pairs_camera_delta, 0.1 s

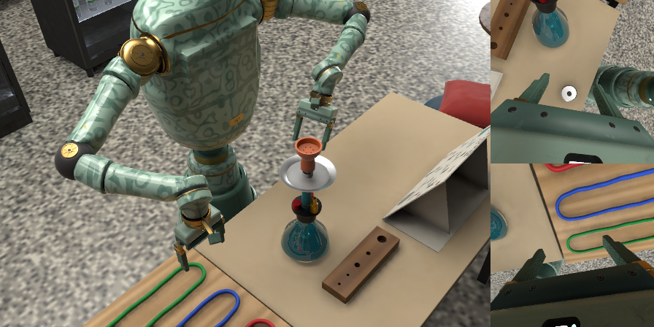R -106 220 1264, 6 74 67, -70 51 -51, 110. L 195 -67 1542, -21 93 31, -83 -34 45, 84. Base. Camera 1213, -6 -74 -67

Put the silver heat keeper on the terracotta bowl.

R: position x=+0 y=+0 z=+0 | L: position x=+7 y=+21 z=+56 rotation rx=+0.4 ry=+4.2 rz=+3.8 | base forward=+0 left=+0 turn_left=+0.0
